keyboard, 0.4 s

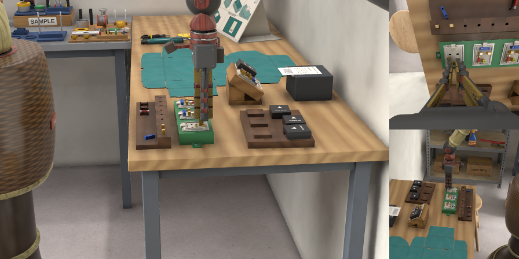R 18 534 1496, 0 100 0, -8 0 100, 6. Base. Camera 603, 0 36 93, 100 1 0

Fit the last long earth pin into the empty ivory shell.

> f5 z10
